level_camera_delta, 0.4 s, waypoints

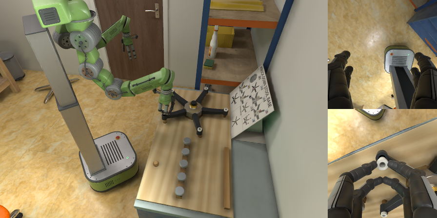R -1 882 892, 1 100 0, 53 0 85, 18, tips 18 -16 146, 18 18 146, -18 6 142, -18 -6 142. L -294 850 1522, 0 100 0, 48 0 -88, 126, tips 18 74 147, 18 -74 147, -18 -74 147, -18 74 147. Base. Camera 991, -1 70 72, 100 2 0

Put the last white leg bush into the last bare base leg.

R499513501500501501486t500513495i500481493m500493497r500507497 L500500500500500500500i500500500m500500500 B500500500
